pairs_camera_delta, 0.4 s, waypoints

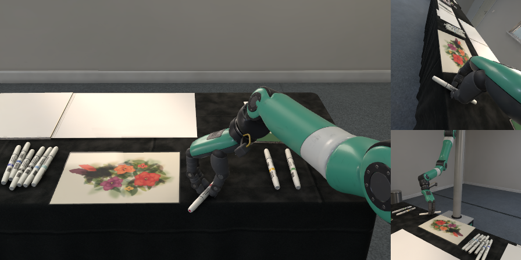R 28 135 1007, 0 86 50, -86 -26 43, 9, tips 22 42 153, 30 71 154, 6 71 155. Camera 1388, 0 -86 -51

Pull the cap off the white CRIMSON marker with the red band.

position x=+4 y=-11 z=+21 rotation rx=-0.2 ry=+8.8 rz=+5.1 grip=-9 thumb thumb_x=+1 thumb_y=+11 thumb_z=-3 index index_x=+0 index_y=-6 index_z=-2 middle middle_x=+0 middle_y=-4 middle_z=-2
